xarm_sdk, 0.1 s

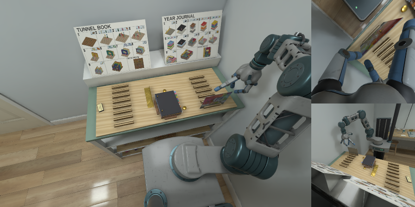R 371 -365 183, 0 7 -100, 100 4 0, 16, tips 0 -17 157, 124 0 138, 0 17 158, -124 0 138. Base. Head -10 58. Camera 9 150 738, 52 -9 -85, -17 -99 0
arm.set_servo_cartesian([371.1, -365.0, 183.1, 179.8, -3.8, 92.4])
arm.set_gripper_position(83)
arm.move_thumb(0.0, -17.3, 157.1)
arm.move_index(123.9, 0.0, 138.3)
arm.move_middle(0.0, 17.3, 157.8)
arm.move_ring(-123.9, 0.0, 138.2)
base.move(0.0, 0.0, 0.0)
head.move(-9.9, 58.1)

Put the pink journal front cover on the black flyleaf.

arm.set_servo_cartesian([371.7, -367.3, 153.0, 179.9, -3.3, 93.0])
arm.set_gripper_position(84)
arm.move_index(123.7, 0.0, 138.7)
arm.move_middle(0.0, 17.2, 157.8)
arm.move_ring(-123.9, 0.0, 138.6)
